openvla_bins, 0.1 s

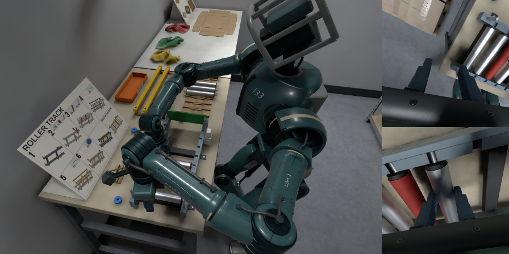R -101 136 978, 20 72 66, 21 -69 69, 29. L -110 200 669, 0 71 70, -1 -70 71, 45. Base. Camera 843, 0 -71 -70

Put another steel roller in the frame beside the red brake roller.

128 128 128 128 127 129 102 128 128 128 128 128 128 104 128 128 128
